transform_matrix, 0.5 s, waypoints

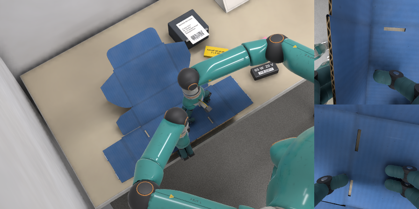R 506 -66 809, -8 -7 -99, 10 99 -8, 52, tips 0 -35 132, 12 34 133, -12 34 133. L 467 87 818, 0 -1 -100, 94 -33 0, 17, tips 0 18 130, 12 -16 131, -12 -17 131. Base. Camera 32 544 2315, 36 -32 -88, -77 -63 -9
right matrix: -0.991 0.104 -0.084 0.506 0.110 0.992 -0.068 -0.066 0.076 -0.077 -0.994 0.809; gripper: 0.052; thumb: 0.000 -0.035 0.132; index: 0.012 0.034 0.133; middle: -0.012 0.034 0.133
left matrix: 0.327 0.945 0.000 0.467 0.945 -0.327 -0.009 0.087 -0.009 0.003 -1.000 0.818; gripper: 0.017; thumb: 0.000 0.018 0.130; index: 0.012 -0.016 0.131; middle: -0.012 -0.017 0.131
base: 0.000 0.000 0.000

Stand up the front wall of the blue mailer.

right matrix: -0.989 0.101 -0.104 0.504 0.111 0.990 -0.089 -0.067 0.094 -0.100 -0.991 0.799; gripper: 0.060; index: 0.012 0.035 0.133; middle: -0.012 0.049 0.140
left matrix: 0.325 0.946 0.003 0.471 0.946 -0.325 0.000 0.088 0.001 0.003 -1.000 0.805; gripper: 0.004; thumb: 0.000 0.013 0.128; index: 0.012 -0.011 0.129; middle: -0.012 -0.011 0.129
